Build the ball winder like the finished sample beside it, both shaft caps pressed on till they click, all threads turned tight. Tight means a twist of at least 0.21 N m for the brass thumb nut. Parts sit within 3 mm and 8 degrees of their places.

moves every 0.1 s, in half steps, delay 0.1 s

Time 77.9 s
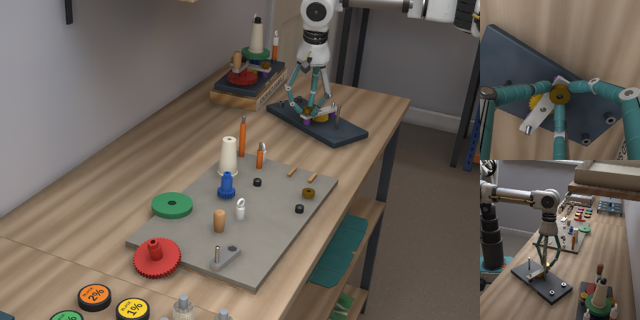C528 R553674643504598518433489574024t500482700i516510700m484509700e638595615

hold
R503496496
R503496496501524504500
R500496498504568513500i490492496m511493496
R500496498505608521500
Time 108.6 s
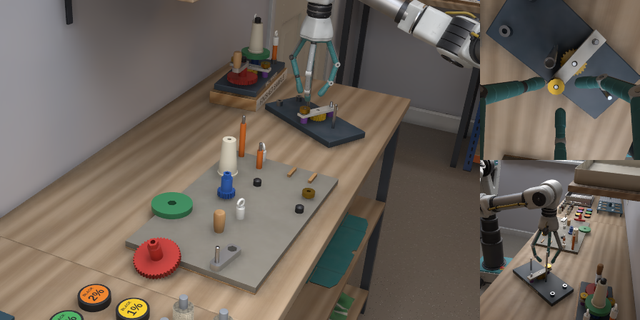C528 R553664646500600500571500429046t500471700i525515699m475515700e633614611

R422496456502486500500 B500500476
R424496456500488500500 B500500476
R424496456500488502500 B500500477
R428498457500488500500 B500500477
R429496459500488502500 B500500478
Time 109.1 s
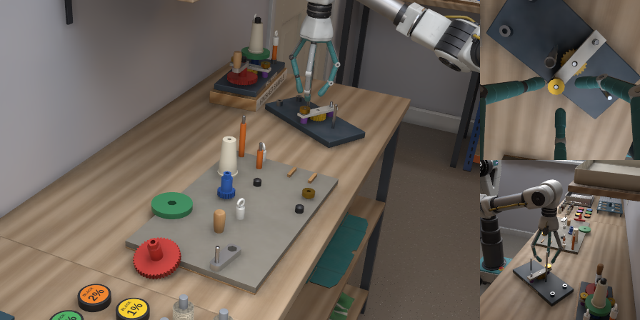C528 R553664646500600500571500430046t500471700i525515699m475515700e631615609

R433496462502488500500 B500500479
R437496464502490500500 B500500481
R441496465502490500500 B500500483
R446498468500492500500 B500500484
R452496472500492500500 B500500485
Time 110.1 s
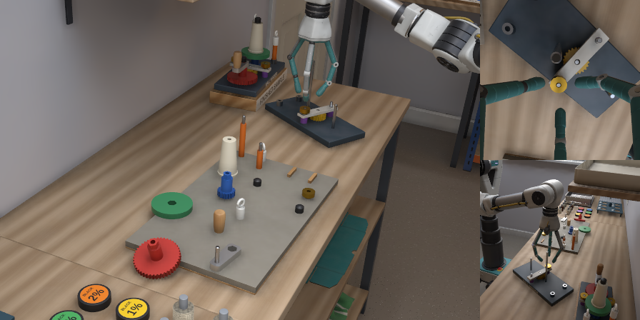C528 R551664645500600500571500430046t500471700i525515699m475515700e629614606

R491496493
R497496493
R499496496
hold
hold
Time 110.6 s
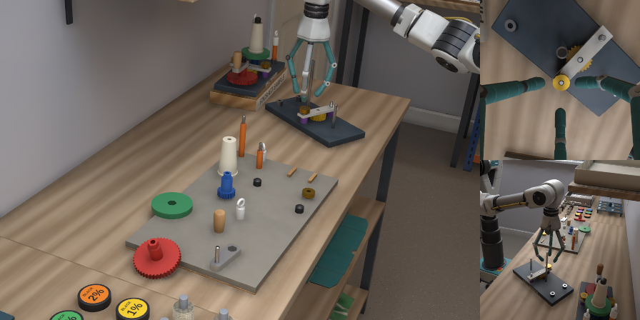C528 R550664645499600500572501430046t500471700i525515699m475515700e629614606

hold
Re503482505
Re509468509
Re512458512
Re512456512
Re513458510
Re511454510
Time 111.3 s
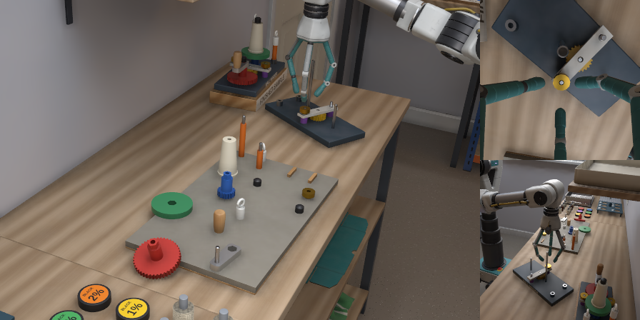C528 R550664645499600500572501431046t500471700i525515699m475515700e631609607

Re509454507
Re505454507
Re503456505
Re499458504
Re502458502
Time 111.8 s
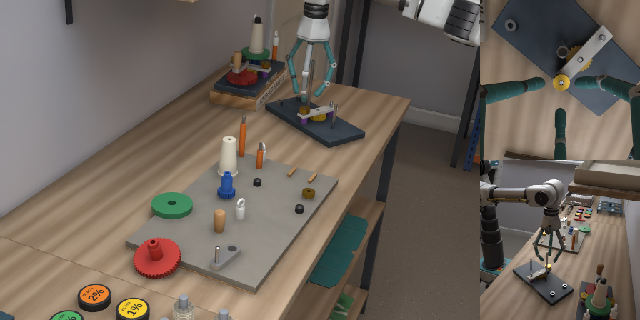C528 R550664645499600500572501431046t500471700i525515699m475515700e633600609

Re498458502
Re500458500
hold
hold
hold
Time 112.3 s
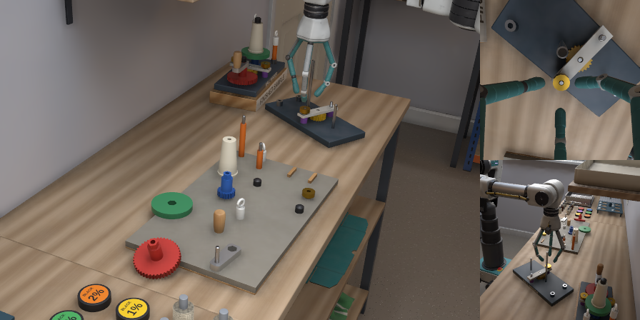C528 R550664645499600500572501430046t500471700i525515699m475515700e634591609

hold
hold
R501498496500494500500t500501500m502498500
R503502496500486500500t500502500i498499500m503497499
R503506496500476500500t500510497i488493497m513492496
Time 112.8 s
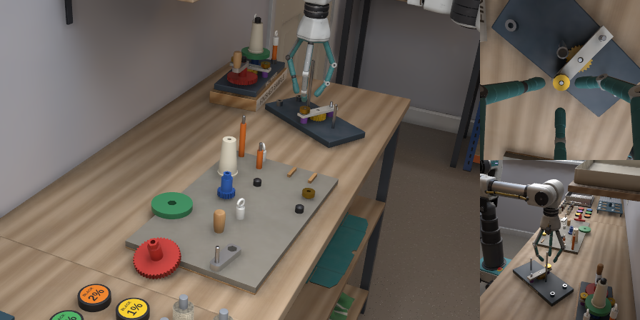C528 R550664645499600500573501431044t500471700i525514699m476514700e634590609

R503510496500466500500t500501499i499500500m502499499
R503512496500458500500t500499501i501501501m497502501
R503514496500454498500
R503516496502452498500
R501516496502450500500
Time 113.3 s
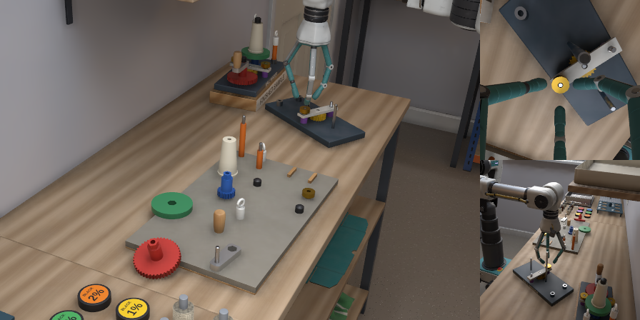C528 R551666645500600500588500452039t500474700i523513699m478513699e634592609

R502516498500450500500e492504499
R502514498500450500500
R502514498500456500500
R501516496502462500500
R501522496500476500500
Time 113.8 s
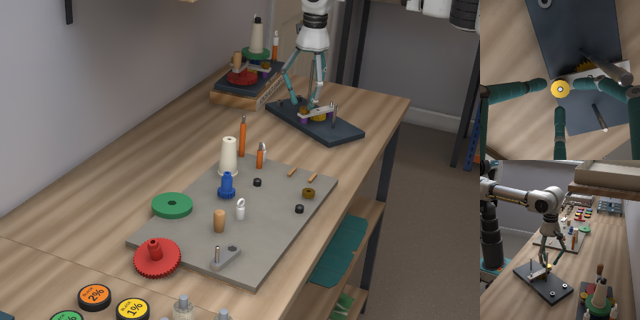C528 R551670645500600500599500483040t500474700i523513699m477513699e634592609

R501524496500486500500
R501520496
hold
R502502498
Rt500504500i498499500m502499500
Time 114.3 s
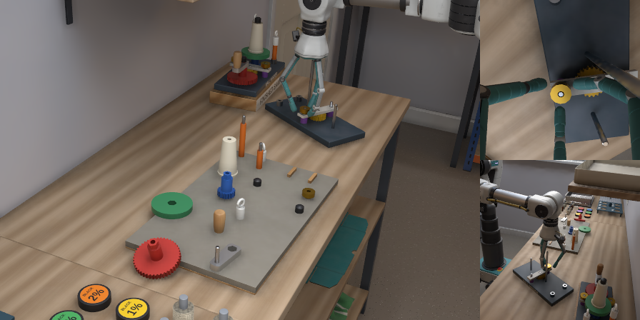C528 R551674645500600500600500492040t500474700i523513699m477513699e633594609

Rt500509500i493496500m507496500
Rt500503499i497498499m503498499
Rt500510497i488493496m513493496
Rt500504500i497498500m503499500
Rt500498501i503501501m497502501
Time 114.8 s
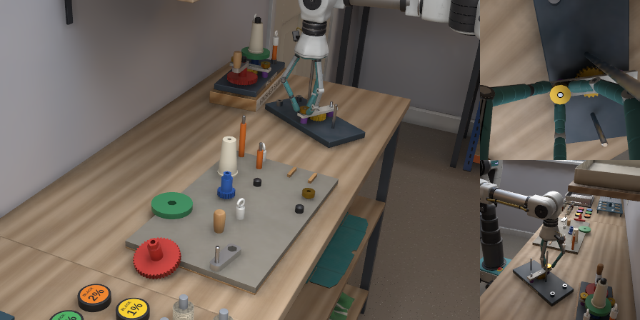C528 R551674645500600500600500492023t500482698i516509698m485509698e633594609

Rt500506498i492495498m508495498
Rt500515494i480488492m520489492
Rt500520493i475486490m524486490
hold
Ri475486490m523487491
Rt500519493i475486489m524487490
Ri474485489
Rt500520493m525486489
Ri473485488
R502496498500510500500i472484488m526486489
R502496498500526500500m527486488
R504494499500542500500
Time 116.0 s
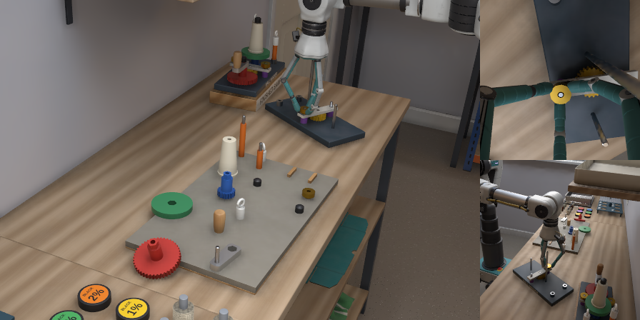C528 R551674645500600500600500491020t500484698i515508698m486508698e633594609

R504494499502552500500
R504496501502556500500i470486487m525484488
R504496499500556500500
R502496498500556500500t500521493i471491488m524481488
R503496496500556500500i470493488m523479488
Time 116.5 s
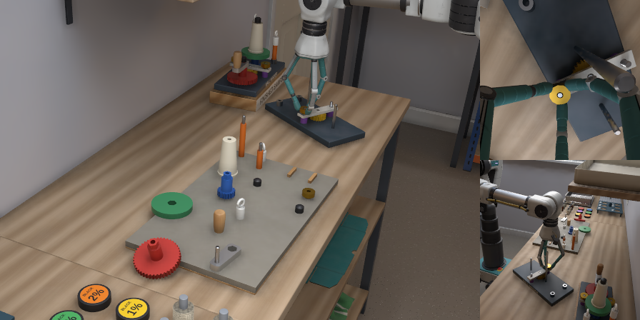C528 R551674645500600500592500460020t500484698i516504698m488511698e634594609

R503496496500556500500
R503494496500556500500i469496488m521475488
R503494496500556500500i468499489m520473488
R503494496500556500500i467501489m519471488
R503494494500550500500i467503489m517469488
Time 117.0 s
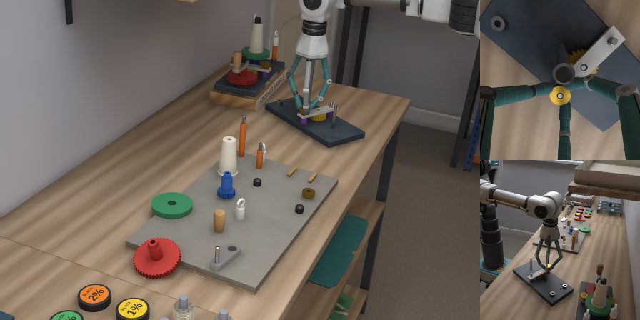C528 R551674645500600500570500429020t500484698i516501698m490514698e634594609

R501494494500540500500i467504489m517467487
R501496494500530498500
R501496494500524498500t501520493i467506489m516465487
R501496496500496500500t501520493i466508489m516464486
hold
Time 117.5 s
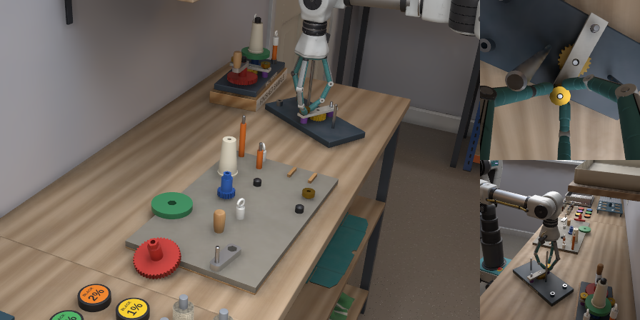C528 R551674645500600500551500414020t500484698i515501698m489514698e633594609

hold
hold
hold
R501494496t501513496i479501494m514479492
Rt500503499i495501499m503494499
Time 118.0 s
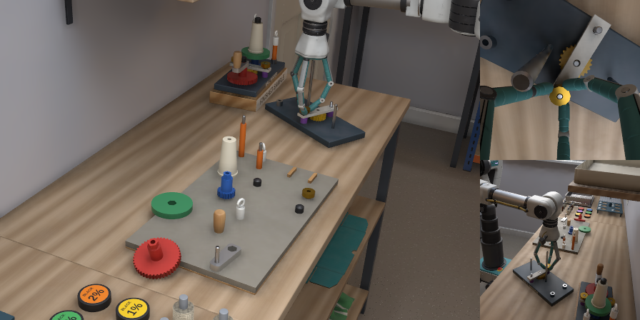C528 R551674645500600500554500416020t500484698i515502698m488513698e634595609

R501492496t500499500i500501500m499500500
R501490496
R503474496i499501500
R501458490t500499500i500502500m499499500
R501450468t500494500i505505500m494502500
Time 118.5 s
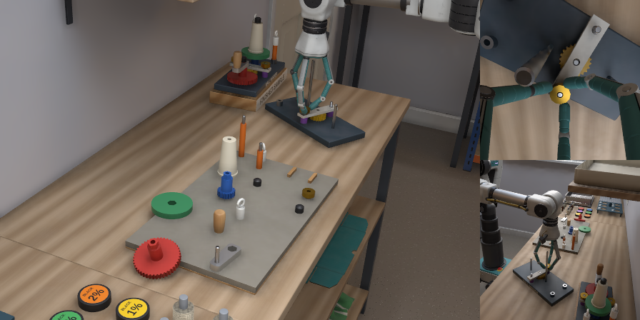C528 R551673645500600500554500416024t500482698i517502698m487515699e633594609

R499456439500498500500t500493501i506508501m492501501
R494470404500496500500i504508501m493499501
R494482376500496500500t500498501
R493494359500496500500i501503500m498498500
R492500351500496500500t500499500
